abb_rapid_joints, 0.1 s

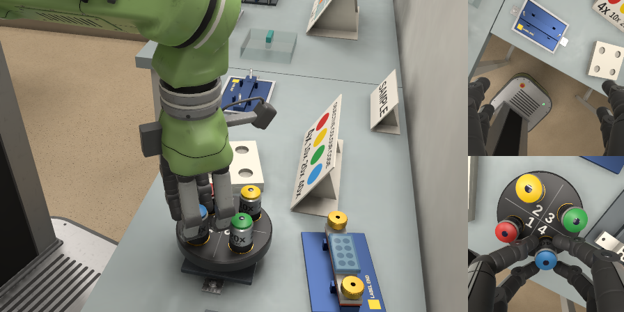R joints -8 15 43 34 143 112 -169, 589 -122 85, 0 0 -100, 78 -63 0, 16, tips 18 -16 146, 18 16 146, -18 16 146, -18 -16 147. L joints 0 -54 61 119 119 149 -106, 326 199 222, 22 0 -98, 69 -71 15, 126, tips 18 74 147, 18 -74 147, -18 -74 147, -18 74 147. Torso joints 796. Camera 827 -467 481, -39 70 -60, 87 49 2
T_ROB_R: MoveAbsJ [-8.4,15.1,43.1,33.9,143.5,112.2,-169.5], vmax, fine, tool0;
T_ROB_R: g_MoveTo 15.6;
T_ROB_R: Set_thumb [18.2,-15.8,146.3];
T_ROB_R: Set_index [18.4,15.8,146.1];
T_ROB_R: Set_middle [-18.4,15.9,146.3];
T_ROB_R: Set_ring [-18.4,-15.8,146.6];
T_ROB_L: MoveAbsJ [0.3,-53.8,60.8,118.5,119.3,148.6,-106.3], vmax, fine, tool0;
T_ROB_L: g_MoveTo 126.1;
T_ROB_L: Set_thumb [18.4,74.0,146.6];
T_ROB_L: Set_index [18.4,-74.1,146.5];
T_ROB_L: Set_middle [-18.4,-74.1,146.5];
T_ROB_L: Set_ring [-18.4,74.1,146.5];
Set_torso [795.6];

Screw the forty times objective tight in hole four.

T_ROB_R: MoveAbsJ [-8.4,15.1,43.2,34.0,143.4,112.2,-169.2], vmax, fine, tool0;
T_ROB_R: g_MoveTo 14.6;
T_ROB_R: Set_thumb [18.2,-14.7,146.3];
T_ROB_R: Set_index [18.4,14.8,146.1];
T_ROB_R: Set_middle [-18.4,14.9,146.3];
T_ROB_R: Set_ring [-18.4,-14.3,146.6];
T_ROB_L: MoveAbsJ [0.3,-53.9,61.0,118.5,119.3,148.7,-106.3], vmax, fine, tool0;
